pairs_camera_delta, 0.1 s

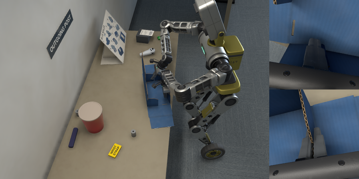R 135 -90 2057, -46 63 62, -8 -73 68, 2. L 217 43 1921, 6 67 74, -8 -74 67, 0. Base. Camera 1501, -8 -67 -73

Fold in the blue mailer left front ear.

R: position x=-1 y=+1 z=+1 rotation rx=+0.1 ry=-0.1 rz=+0.4 grip=-2 | L: position x=-12 y=+21 z=-36 rotation rx=+2.6 ry=-4.6 rz=+3.2 grip=+1 | base forward=+0 left=+0 turn_left=+0.0
